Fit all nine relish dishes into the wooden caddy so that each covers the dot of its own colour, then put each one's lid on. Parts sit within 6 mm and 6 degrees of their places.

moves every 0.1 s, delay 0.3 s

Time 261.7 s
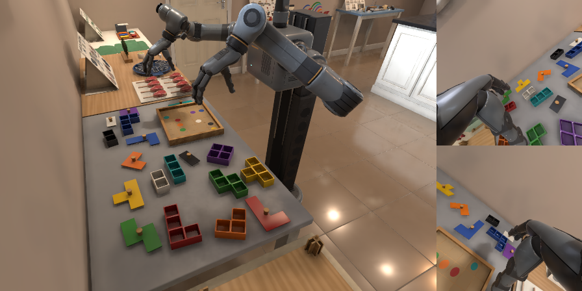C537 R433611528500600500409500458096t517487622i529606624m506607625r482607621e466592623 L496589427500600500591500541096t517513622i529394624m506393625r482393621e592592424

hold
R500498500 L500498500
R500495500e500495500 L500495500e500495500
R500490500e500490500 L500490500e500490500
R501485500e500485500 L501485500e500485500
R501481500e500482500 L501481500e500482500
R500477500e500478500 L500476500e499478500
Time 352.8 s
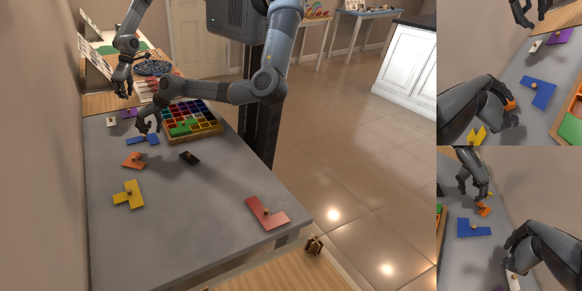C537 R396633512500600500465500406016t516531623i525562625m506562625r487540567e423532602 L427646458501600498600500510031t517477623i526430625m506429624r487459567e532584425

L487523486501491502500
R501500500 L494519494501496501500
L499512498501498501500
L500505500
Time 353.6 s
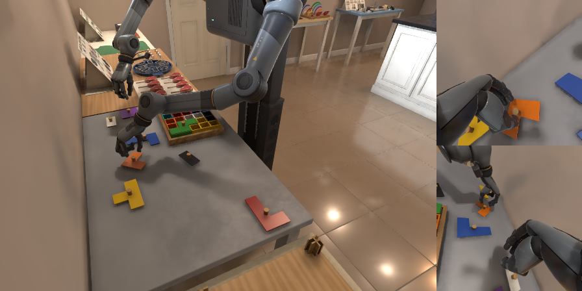C537 R396633512500600500465500406016t516531623i525562625m506562625r487540567e423532602 L415658444499600502592500540031t517477623i526430625m506429624r487459567e523587435

hold
L501504500499500501500t500499500i500501500
L500508500t500493499i500504499m500503499r500500499
L500511500t500499500i500501500m500501500r500501500
L500511499499501500500t501494499i500503499m500503499r500500499
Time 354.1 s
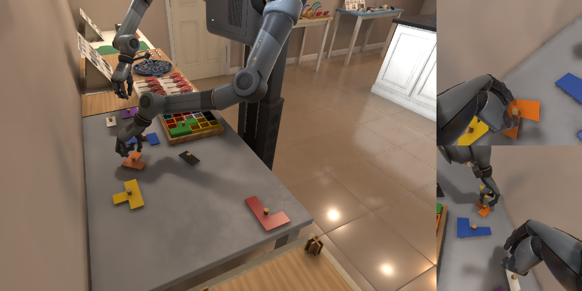C537 R396633512500600500465500406016t516531623i525562625m506562625r487540567e423532602 L414658444499600502592500540031t517477623i526430625m506429624r487459567e523587435

L500511499t500501501i500500501m500501501r500500501
L500510500500500501500t500497500i500501500m500501500r500499500
L500507500t500503501i500499501m500500501r500500501
L500504500t500502500
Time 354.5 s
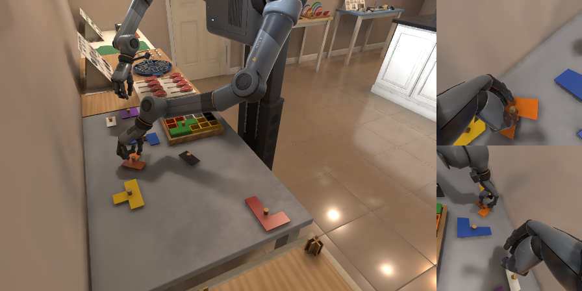C537 R396633512500600500465500406016t516531623i525562625m506562625r487540567e423532602 L414662444499600500592501540025t517473623i525432624m506431624r487460566e523588437

hold
hold
hold
Lt500495500i499507499m500506499
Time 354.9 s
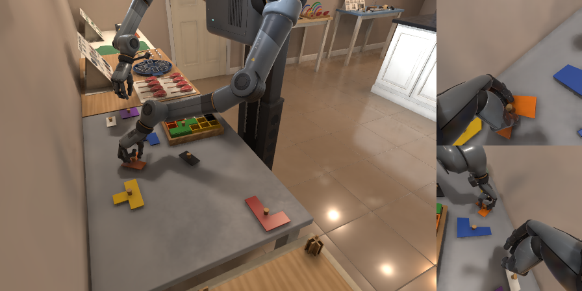C537 R396633512500600500465500406016t516531623i525562625m506562625r487540567e423532602 L414666444498600501592502540025t517474624i525432625m506432625r487460567e522589439

hold
Li499507500m500505500
Lt500496500i500505500m500504500
Lt500496500i500505500m500504500
Lt500496500i499506500m500505500
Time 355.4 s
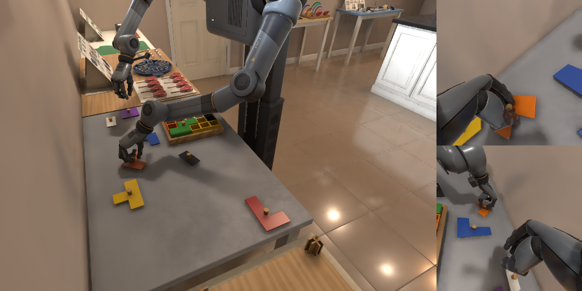C537 R396633512500600500465500406016t516531623i525562625m506562625r487540567e423532602 L414666444498600501592502540015t517470624i525438625m506438624r487460567e522589439

Lt500499500i500501500m500499500
Lt500494498i500503498m500502499r500500499
Lt501488496i500505497m500504497r500500497
Lt502484495i499508497m500507497
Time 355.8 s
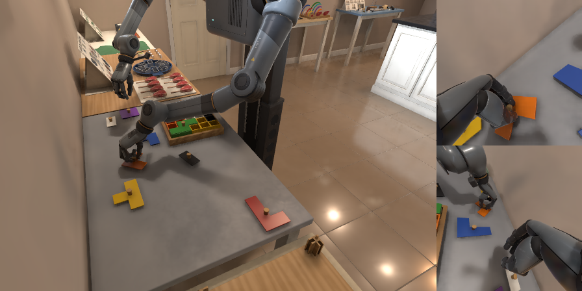C537 R396633512500600500465500406016t516531623i525562625m506562625r487540567e423532602 L414666444498600501592502540010t517468624i524442625m506441625r487460567e522589439

L500497500t502487496r500500497e499497496
L500492500m500507497r500500497
L500485500r500500497
L501479501t501488496r500500497
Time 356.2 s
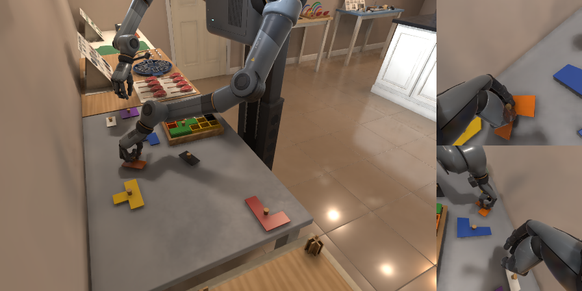C537 R396633512500600500465500406016t516531623i525562625m506562625r487540567e423532602 L414666444498600501592502540005t517464623i524443624m506441624r487460564e522589439

L503471503500501500500r500500497
L505466509500504500500
L512466520500509500500r500499497
L520471534500515500500e515494483
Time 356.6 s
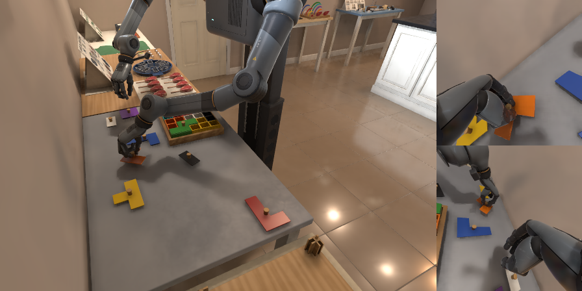C537 R396633512500600500465500406016t516531623i525562625m506562625r487540567e423532602 L415656444497600501592502539005t517464623i524443624m506442624r487460560e524587434

L527480544499520499500
L530491548500522499500r500499499
L531499550500523500500
L530501551500524500500e509498493
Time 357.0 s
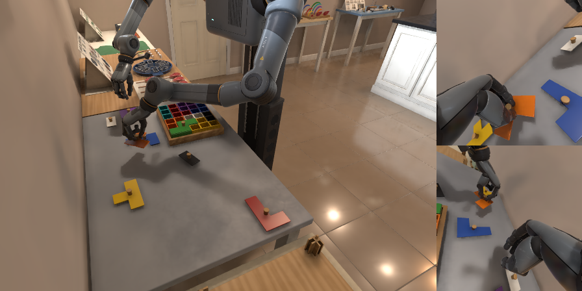C537 R396633512500600500465500406016t516531623i525562625m506562625r487540567e423532602 L421645455497600500597503524005t517464623i524443624m506442624r487459557e529586429

L530501551501524500500e504497493
L530501550501523499500e502497495
L529502547501522499500e499498499
L526504542500519500500e497498500
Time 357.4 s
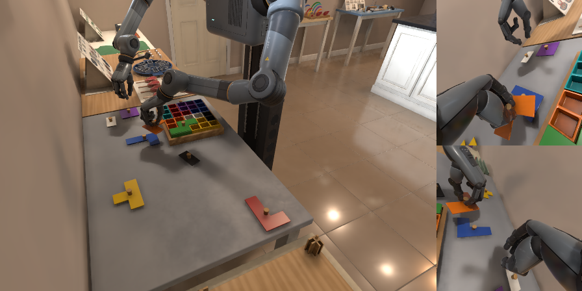C537 R396633512500600500465500406016t516531623i525562625m506562625r487540567e423532602 L435643479497600501599503485005t517464623i524443624m506442624r487458557e535585425

L520506533501515500500e496500501
L513508522501511500500
L507507512501506500500
L503504505
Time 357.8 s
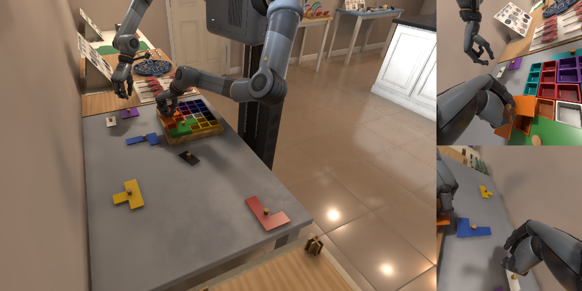C537 R396633512500600500465500406016t516531623i525562625m506562625r487540567e423532602 L445645496497600501592503460005t517464623i524443624m506442624r487458557e535584425

L501502501
hold
hold
hold
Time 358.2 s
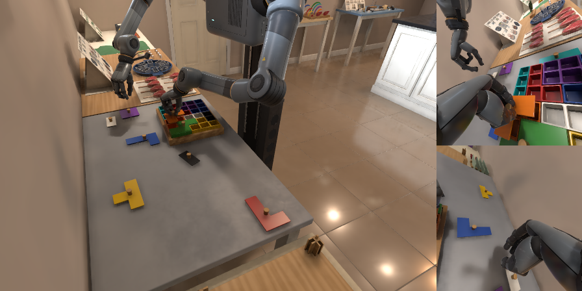C537 R396633512500600500465500406016t516531623i525562625m506562625r487540567e423532602 L448647501497600503588504453005t517464623i524443624m506442624r487458557e535585426

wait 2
L499501500500503501500
L499503500500506502500
L500506500500505501500
L500509500
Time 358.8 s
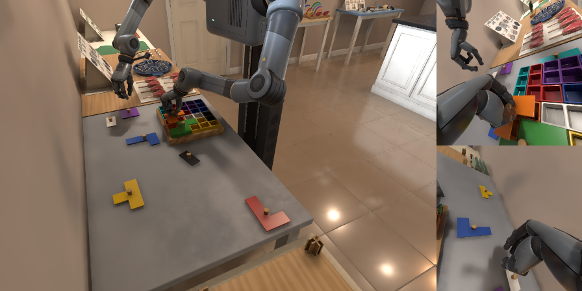C537 R396633512500600500465500406016t516531623i525562625m506562625r487540567e423532602 L448647501497600503588504453005t517464623i524443624m506442624r487458557e535585426

L500510501
L501509501
L501508500
L500508499
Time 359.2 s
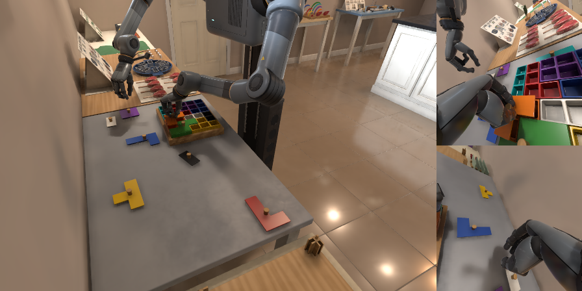C537 R396633512500600500465500406016t516531623i525562625m506562625r487540567e423532602 L448651501496600503585505448005t517464623i524443624m506442624r487458557e534585426

L500506500
L500505500
hold
hold
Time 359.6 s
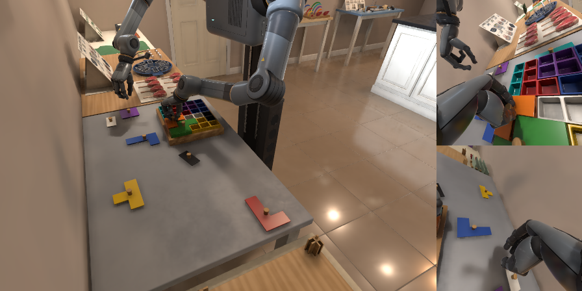C537 R396633512500600500465500406016t516531623i525562625m506562625r487540567e423532602 L448654501496600503585505448005t517464623i524443624m506442624r487458557e534586427

hold
Lt501494498i500503499m500503499
Lt500499500i500501500m500501500
Lt500501500i500499500m500499500
Lt500501500i500498500m500498500
L501500500t500502500i500498500m500498500
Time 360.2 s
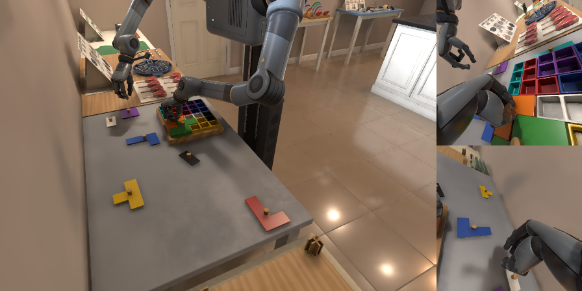C537 R396633512500600500465500406016t516531623i525562625m506562625r487540567e423532602 L448655501496600503585505448006t517465623i524443624m506442624r487458557e534586427

L500499500t500503500i500497500m500497500
L500496500t500511500i501489500m500491500r500501504
L500491500t500512500i501489500m500490500r500501505
L500485500t500507500m500493500r500501505
L498481499500499500500r500501505
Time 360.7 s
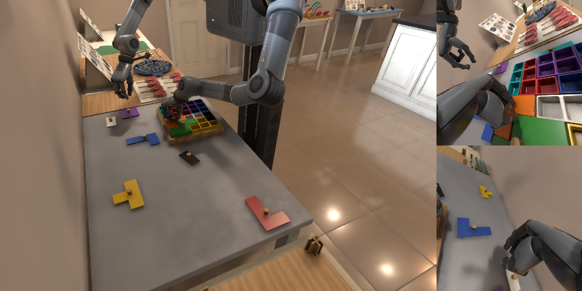C537 R396633512500600500465500406016t516531623i525562625m506562625r487540567e423532602 L448655501496600503585505448011t517467623i525440625m506438624r487458557e534586427

L487483492500494500500r500501505
L475487485500489499500e489497501
L464492478499485499500
L456497474499482499500
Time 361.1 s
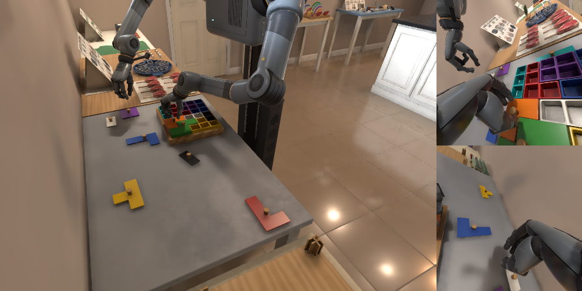C537 R396633512500600500465500406016t516531623i525562625m506562625r487540567e423532602 L447648500496600503586505450031t517477623i526429625m506429624r487460564e534584426

L455504473500481499500
L457510474500482499500
L466517479500485500500
L476522485500489500500
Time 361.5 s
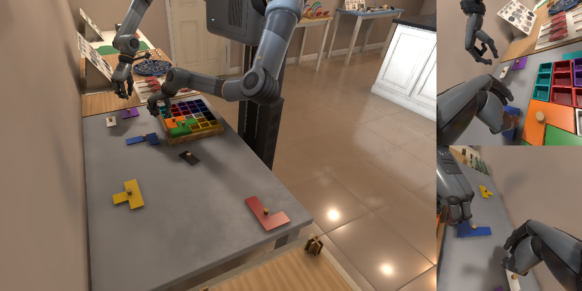C537 R396633512500600500465500406016t516531623i525562625m506562625r487540567e423532602 L431646490497600502596503471031t517477623i526429625m506429624r487460566e526585430

L487522491499494500500e490502513
L494518496499498500500e493501508
L498511499500499500500
L500505499
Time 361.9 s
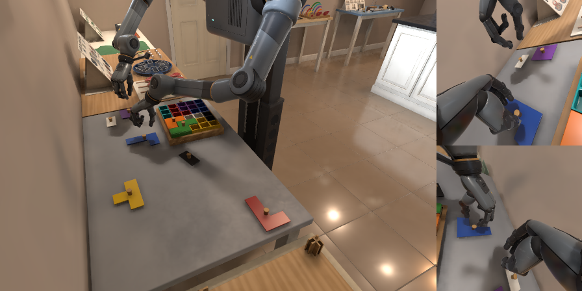C537 R396633512500600500465500406016t516531623i525562625m506562625r487540567e423532602 L418652482499600502599501490031t517477623i526429625m506429624r487460566e521587437

L501501500
L501501500
hold
hold
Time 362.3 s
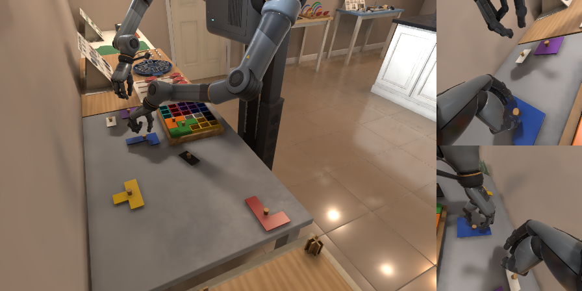C537 R396633512500600500465500406016t516531623i525562625m506562625r487540567e423532602 L416657481499600502600501492031t517477623i526429625m506429624r487460566e519587439

hold
L500504500500501500500t500501500
L499508500t500496500i500502500m500502500
L499510500t500499500m500501500
L500511501500501500500t500498500
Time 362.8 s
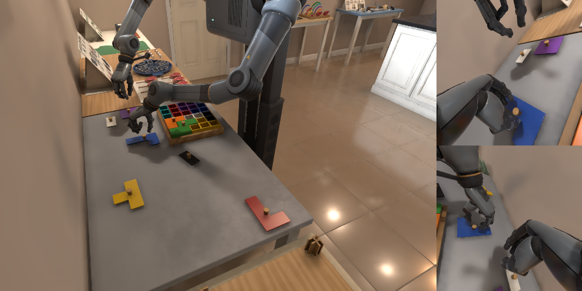C537 R396633512500600500465500406016t516531623i525562625m506562625r487540567e423532602 L417658481499600501600501492031t517477623i526429625m506429624r487460566e519587439

L500512500t501493499i500504499m500504499r500500498
L500511500t500501500i500501500m500500501r500500501
L500507500t500496500i500503500m500502500r500500499
L500504500t499503501i500499501m500500501r500500501
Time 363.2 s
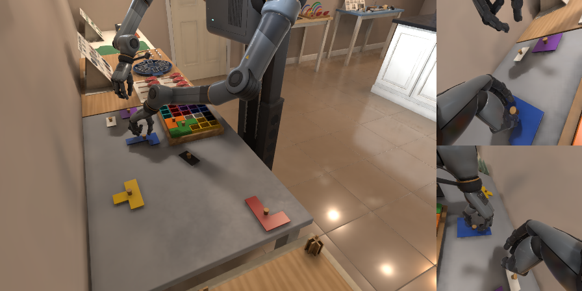C537 R396633512500600500465500406016t516531623i525562625m506562625r487540567e423532602 L416663481499600501600501490027t517475623i526431624m506430624r487460566e518588441

Lt500497500i500501500m500502500
Lt500502500i500498500m500499500
Lt500502500i500499500m500499500
Lm500499500
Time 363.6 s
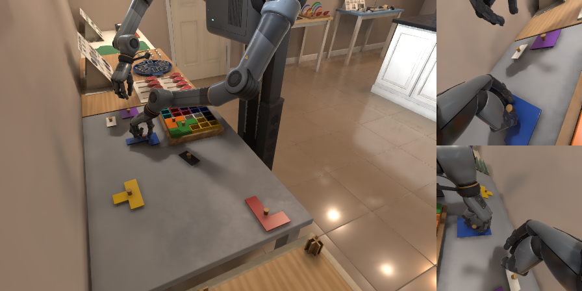C537 R396633512500600500465500406016t516531623i525562625m506562625r487540567e423532602 L416665481499600501600501490023t517472623i525433625m506432624r487460566e518589443

Lt500498500i500503500m500503500
Lt500496500i500505500m500505500
Li500505500m500505500
Lt500497500i500505500m500505500
Lt500497500i500505500m500505500
Li500505500m500505500
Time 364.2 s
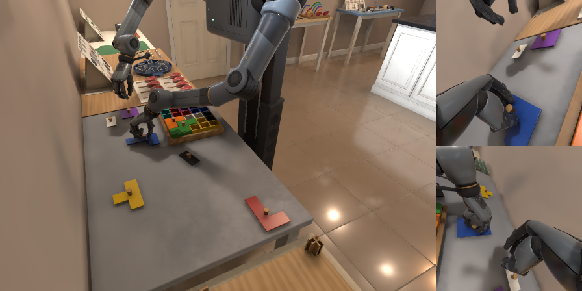C537 R396633512500600500465500406016t516531623i525562625m506562625r487540567e423532602 L416665481499600501600501490021t517472623i525435625m506434625r487460566e518589443

Lt500497501i499505500m500505500
Lt500502501i499506500m500503500
Lt500496499i500503499m500502499
Lt501488496i500504498m500504498r500500497
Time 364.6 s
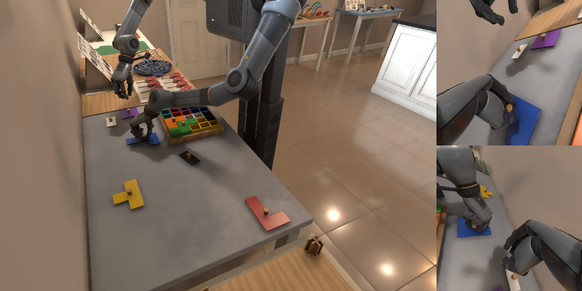C537 R396633512500600500465500406016t516531623i525562625m506562625r487540567e423532602 L416665481499600501600501491012t517469623i525441625m506440625r487460566e518589443

L501499500t502482494i500505497m500505497
L501494500t501488496i500504498r500500497
L500489500t501489497i499507498m500506498r500500497
L500481500m500507497r500500497
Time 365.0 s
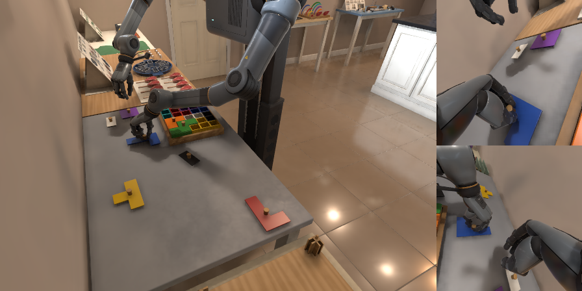C537 R396633512500600500465500406016t516531623i525562625m506562625r487540567e423532602 L416665481499600501600501491008t517468623i524444625m506443625r487460566e518589443

L501475501t501489497r500500497
L506468506500504500500t501487496i499507497m500507497r500500497
L513464512500510500500e502487477
L523467522500518500500r500499498
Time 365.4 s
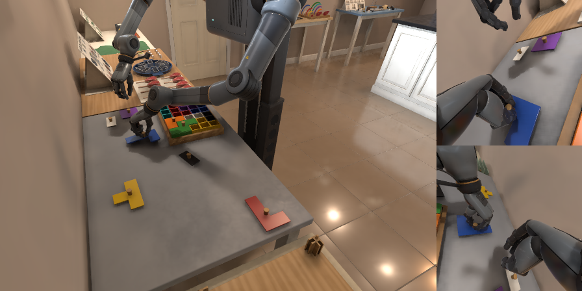C537 R396633512500600500465500406016t516531623i525562625m506562625r487540567e423532602 L416661481499600501600501491006t517466623i524444625m506443624r487460561e519588440

L532476530500525499500t501486496
L537487534500529499500
L538495535500530500500r500499499
L537499535501530500500e492483486
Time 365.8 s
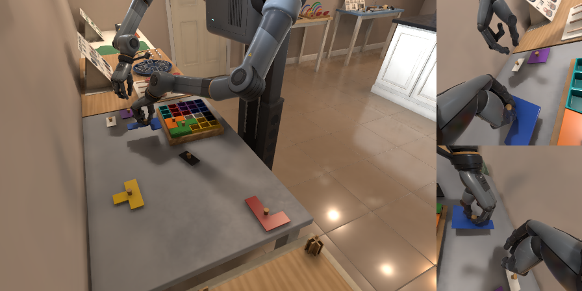C537 R396633512500600500465500406016t516531623i525562625m506562625r487540567e423532602 L422647487499600501597502476005t517466623i524444624m506443624r487460558e521584432

L537500534501529499500e487481488
L537501534501529499500e483481493
L537501535501530500500e479481497
L537500535501530500500
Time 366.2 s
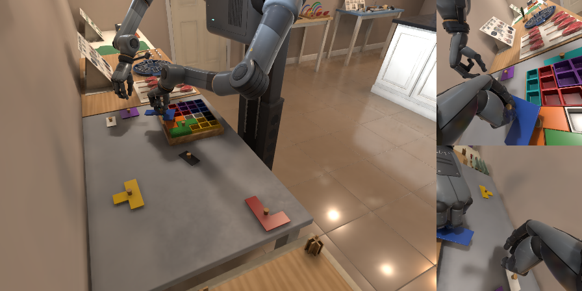C537 R396633512500600500465500406016t516531623i525562625m506562625r487540567e423532602 L438643502498600501578502438005t517465623i524444624m506443624r487458557e520577424

L538500535500529499500
L537500535500529499500
L536501534501529499500
L533503531501527499500
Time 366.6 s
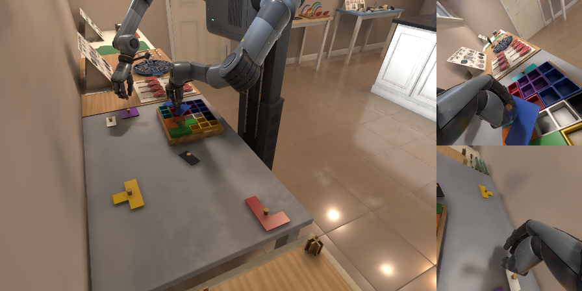C537 R396633512500600500465500406016t516531623i525562625m506562625r487540567e423532602 L455643518499600503540503408005t517465623i524444624m506443624r487458557e509568424

L529504527501523500500
L522506520501517500500
L514508513501511500500
L507506506
